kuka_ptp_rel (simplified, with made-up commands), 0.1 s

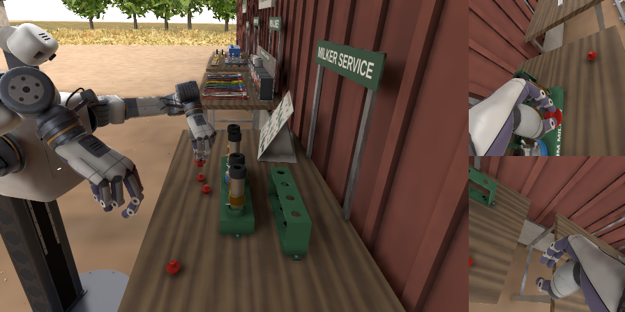R joints 127 67 -96 112 -92 85 -135, 503 -305 334, -1 -1 -100, 100 0 -1, 24, tips 15 27 124, 24 66 125, 6 67 125, -10 40 66, -21 39 59. L joints 78 56 -58 119 84 -76 16, 490 162 216, 0 0 -100, -71 71 0, 8, tips 15 -34 124, 24 -55 125, 6 -58 125, -10 -43 56, -22 -42 51. Torso joints 580. Base. Camera 797 -680 641, -20 88 -43, 97 22 1

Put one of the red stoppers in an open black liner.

L: PTP_REL {A1 1.80, A2 -2.32, A3 0.30, A4 -5.01, A5 0.73, A6 -1.59, A7 -2.60}
L: GRIP(0.0)
